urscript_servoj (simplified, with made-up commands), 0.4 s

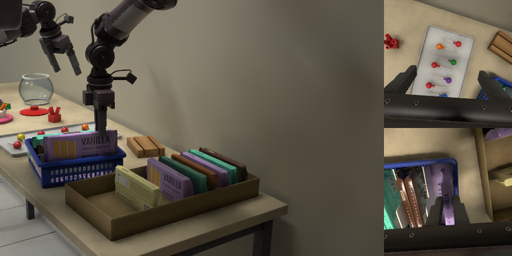R joints 76 56 -115 125 -63 -27 -4, 293 -206 142, 0 0 -100, -38 -93 1, 18. L joints -9 1 -9 125 -1 -93 10, 451 161 241, 37 -6 -93, -2 -100 6, 110. Torso joints 856. Base. Camera -587 -1284 564, 73 62 -28, 66 -75 4
right: servoj([1.3234, 0.9787, -2.0012, 2.1745, -1.1037, -0.4645, -0.0654])
right: rq_move(213)
left: servoj([-0.1629, 0.0164, -0.1535, 2.1820, -0.0239, -1.6295, 0.1729])
left: rq_move(0)
set_torso([0.856])
set_base([0.000, 0.000, 0.0000])

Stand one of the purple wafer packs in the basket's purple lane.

right: servoj([1.2172, 0.9424, -2.0359, 2.0503, -0.9604, -0.5138, -0.1862])
right: rq_move(220)
set_base([0.000, 0.000, -0.0001])
